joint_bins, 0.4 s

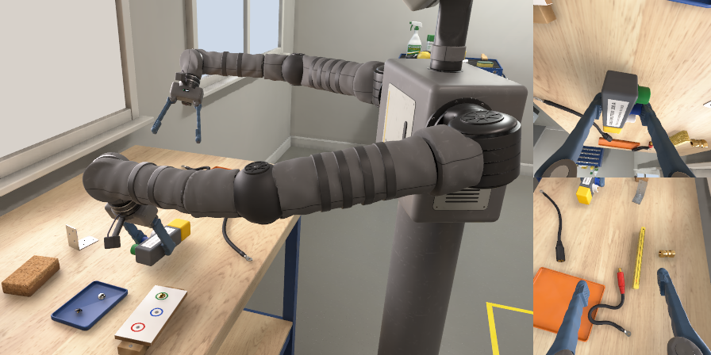R joints 87 58 -85 49 -89 101 -129, 640 -476 163, 21 55 -81, 98 -10 19, 124. L joints 79 8 -86 43 -98 95 67, 637 -16 43, -21 -46 -86, 91 -42 1, 62. Camera 429 963 619, -5 -92 -39, -100 4 2

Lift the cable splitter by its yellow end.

128 128 128 128 128 128 128 255 126 126 119 118 131 145 80 108
